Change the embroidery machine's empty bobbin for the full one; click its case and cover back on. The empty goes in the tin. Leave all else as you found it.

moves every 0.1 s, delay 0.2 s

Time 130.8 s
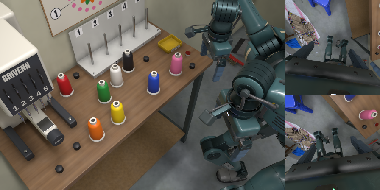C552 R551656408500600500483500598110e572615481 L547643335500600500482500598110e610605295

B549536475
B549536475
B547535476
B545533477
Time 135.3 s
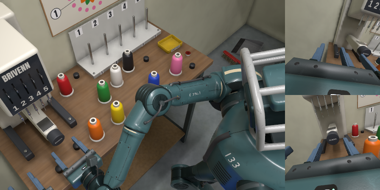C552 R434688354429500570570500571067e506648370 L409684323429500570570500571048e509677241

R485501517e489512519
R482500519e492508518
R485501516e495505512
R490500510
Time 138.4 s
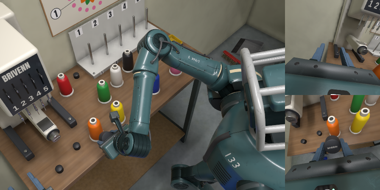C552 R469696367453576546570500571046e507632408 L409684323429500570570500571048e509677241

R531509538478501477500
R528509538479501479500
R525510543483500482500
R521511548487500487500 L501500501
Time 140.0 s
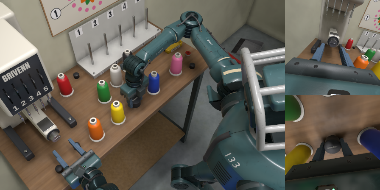C552 R491719418500600500570500571046e544659470 L433688354429501570570500571048e512703253

hold
hold
L495500503
R500500499 L489500507
L485500511
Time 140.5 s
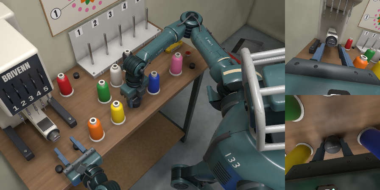C552 R491719418500600500570500571046e545659470 L433688355429501570570500571048e512704254

L483500513
R500500500 L486500511
L491500508
hold
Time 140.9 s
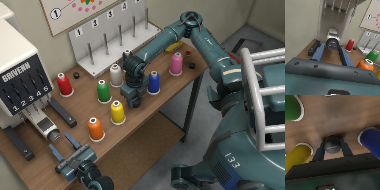C552 R491719418500600500570500571046e544659470 L427689359429501571571500571048e508703260

L499500501
hold
R500500500500500500520 L500500500501500500470
hold
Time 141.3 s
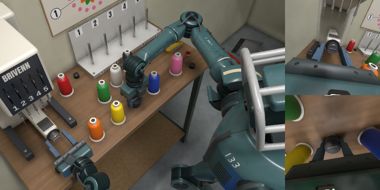C552 R491719418500600500570500571046e545659470 L425689361429501571571500571048e507702262

L500500500500500500500
hold
hold
hold
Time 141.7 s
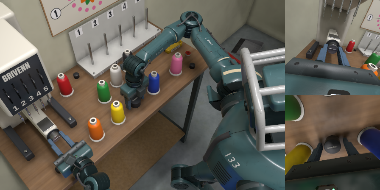C552 R491719418500600500570500571066e545659470 L425688361429500571571500571031e507702263

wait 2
L501501498
L502501497
L504501496
L505501495
L507501493
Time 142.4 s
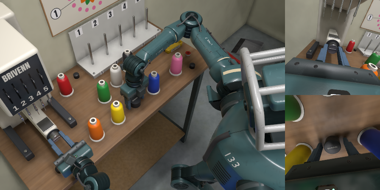C552 R491719418500600500570500571066e545659470 L425689361429500571571500571030e507702262

L508501492
hold
hold
hold
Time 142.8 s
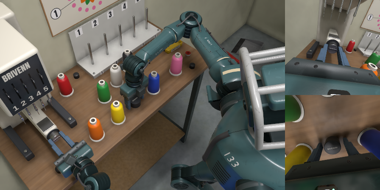C552 R490719418500600500570500571066e545659470 L425689361429500570570500571031e507703262

L503501497500500500511
L500501500
hold
L499500503
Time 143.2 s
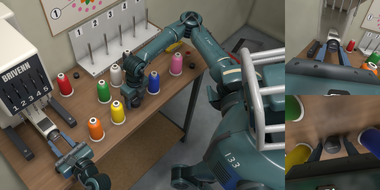C552 R491718418500600500570500571066e544660470 L426689360429500570570500571041e508703262

L499499502
L498499502
L497500502
L498500502
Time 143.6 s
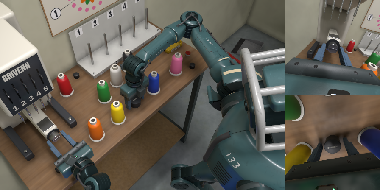C552 R491719418500600500570500571066e545659470 L425689361429500570570500571042e508703262

L499500501
hold
L500500500500500500476
hold
hold
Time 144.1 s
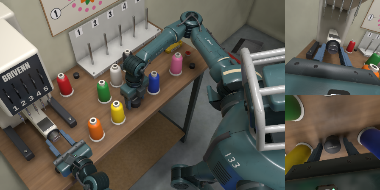C552 R491719418500600500570500571066e545659470 L424689362429500570570500571042e507702263

hold
hold
hold
hold
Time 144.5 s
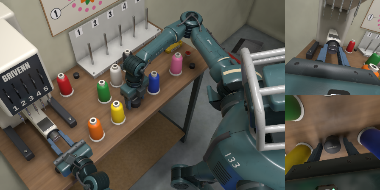C552 R491719418500600500570500571066e545659470 L425689362429500571571500571030e507702263

hold
L501500498
L503501496
L504501495
L506501494
L507501493
L507501492
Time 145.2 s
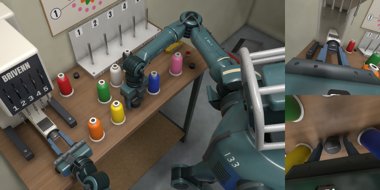C552 R490719418500600500570500571066e545659470 L425689362429500570570500571030e507702263

L508501492
L508501491
hold
hold
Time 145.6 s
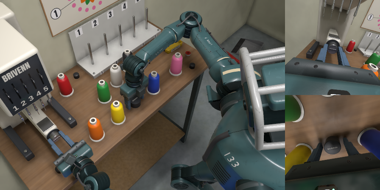C552 R490719418500600500570500571066e545659470 L425689362429500570570500571031e507703263

hold
L503501496500500500511
L500500499
L500500500
hold
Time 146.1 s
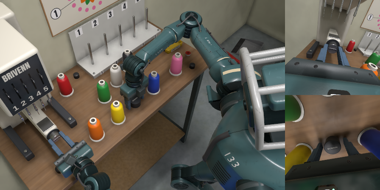C552 R491719418500600500570500571066e545660470 L425689361429500570570500571033e508703262

L499500502
L498500501
L498500502
hold
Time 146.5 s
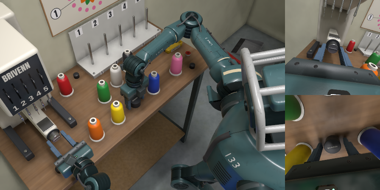C552 R491719418500600500570500571066e545659470 L425689361429500570570500571042e508703263

L499499501
L499499501500500500476
L500500501
hold
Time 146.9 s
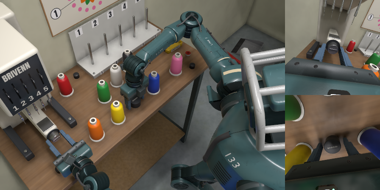C552 R491719418500600500570500571066e545659470 L424689362429500570570500571042e507702263

hold
L500500499
hold
hold
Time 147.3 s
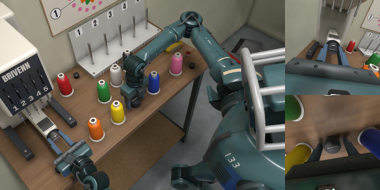C552 R491719418500600500570500571066e545659470 L425689362429500570570500571030e507702263

L498501501
L497501502
L504501495
L511501488
L513501487
hold
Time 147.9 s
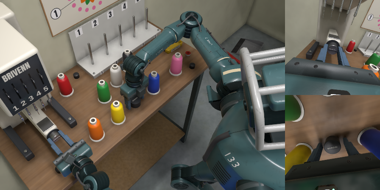C552 R490719418500600500570500571066e545659470 L425689362429500570570500571031e507702263

hold
hold
hold
hold
